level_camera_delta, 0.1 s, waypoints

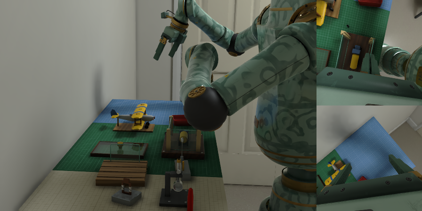R 27 194 1565, -40 89 23, 51 1 86, 110. L 127 331 1155, 3 91 41, 100 0 -8, 2. Base. Camera 429, 0 25 97, 100 -1 0

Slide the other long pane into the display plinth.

R500499500500499500500 L500515500500500501498 B500499500
